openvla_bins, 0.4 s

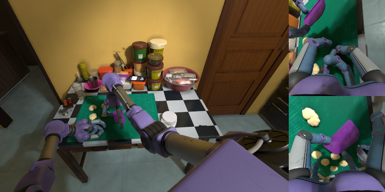R -181 118 933, 0 76 65, -94 23 -27, 55, tips 0 -38 169, 127 0 171, 0 37 168, -127 0 170. L -285 227 905, 61 19 77, 60 52 -61, 0, tips 0 8 178, 35 0 179, 0 -11 179, 26 0 114. Camera 779, 0 -76 -65

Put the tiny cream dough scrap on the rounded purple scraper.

127 127 128 128 128 128 52 128 128 128 128 128 128 128 128 128 128 128 128 137 97 99 138 144 109 0 128 128 128 128 128 128 128 128 128 128 128 128
